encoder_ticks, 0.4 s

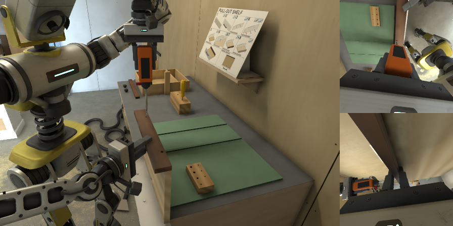R joints 68 54 -97 114 28 22 127, 407 -13 1055, 22 98 0, 0 0 -100, 14. L joints 128 36 -89 107 127 -103 17, 334 116 1245, 0 0 -100, -86 -52 0, 42. Torso joints 468. Base. Camera 665 -452 1431, -35 81 -48, 91 40 2
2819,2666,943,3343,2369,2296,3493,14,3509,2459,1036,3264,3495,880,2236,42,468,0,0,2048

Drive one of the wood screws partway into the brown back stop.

2821,2666,941,3343,2368,2294,3494,0,3503,2460,1034,3272,3490,887,2239,32,468,0,0,2048
